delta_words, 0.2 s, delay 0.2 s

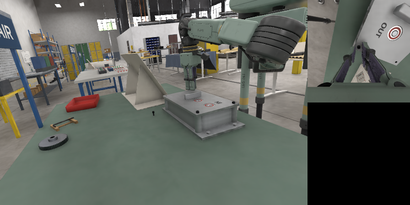R 154 186 766, 0 100 0, -73 0 -68, 17. Base. Camera 1139, -4 30 95, 99 12 0

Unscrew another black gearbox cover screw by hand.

R down 1 tipaway 0 close 17 B500500500
